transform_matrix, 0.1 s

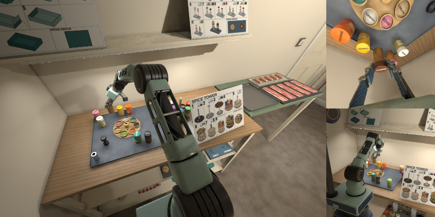R 756 233 1004, 33 46 -82, -81 58 0, 42. Base. Head -20 43. Camera -2 106 1577, 69 -25 -68, -35 -94 0
matrix: -0.476 -0.813 0.335 0.756 -0.668 0.582 0.463 0.233 -0.572 -0.003 -0.820 1.004; gripper: 0.042
base: 0.000 0.000 0.000
head: -0.353 0.745

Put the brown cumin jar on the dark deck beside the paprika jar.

matrix: -0.487 -0.803 0.343 0.737 -0.660 0.596 0.457 0.212 -0.572 -0.003 -0.820 1.050; gripper: 0.033
head: -0.352 0.745
